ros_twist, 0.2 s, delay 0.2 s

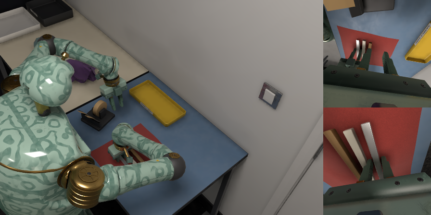R 352 10 17, 1 15 -99, -100 -1 -1, 23. L 445 161 172, 0 -25 -97, 100 0 0, 30. Base. Camera -96 -734 1282, 46 51 -73, 78 -63 5

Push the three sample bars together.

right_twist: {linear: {x: 0.087, y: -0.008, z: 0.097}, angular: {x: -0.19, y: -0.01, z: 0.00}}
right_gripper: {position: 0.023}
left_twist: {linear: {x: 0.000, y: 0.000, z: 0.000}, angular: {x: 0.00, y: 0.00, z: 0.00}}
left_gripper: {position: 0.030}
cmd_vel: {linear: {x: 0.000, y: 0.000}, angular: {z: 0.00}}
